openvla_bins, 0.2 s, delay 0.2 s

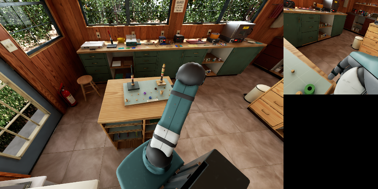R 337 1 918, -23 29 93, 89 -32 32, 24, tips 15 20 124, 15 74 125, 6 43 74. Base. Camera 723, 0 -70 -71

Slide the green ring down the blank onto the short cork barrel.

126 127 132 128 128 128 64 128 128 128 128 128 128 128 128 128 128 128 128
